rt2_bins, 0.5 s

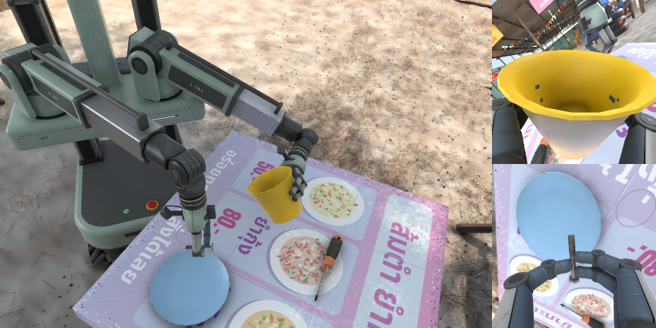R 621 175 549, 22 1 -97, -93 31 -21, 2, tips 0 -11 129, 12 8 130, -12 8 130. L 542 408 581, 71 -70 -7, -59 -54 -60, 103, tips 0 62 145, 12 -59 146, -12 -56 147. Camera 1063 130 1278, -67 24 -70, 31 95 2

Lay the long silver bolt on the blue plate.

0 149 108 114 147 153 63 255 128 128 128 128 128 128 128 128 128 69 170 125 88 184 145 77 128 128 128 128 128 128 128 128 128
